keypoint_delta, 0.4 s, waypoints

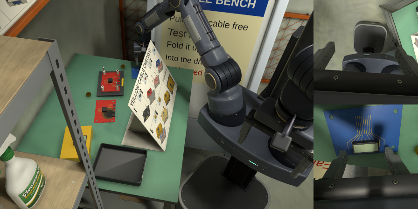R -32 934 1156, 0 100 0, -100 0 -7, 68. L 252 476 300, 0 100 0, -75 0 66, 110. Base. Camera 987, 3 74 67, 100 -4 0

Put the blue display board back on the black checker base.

R500535499501500501501500501 L500500500501500499501500499 B500500500
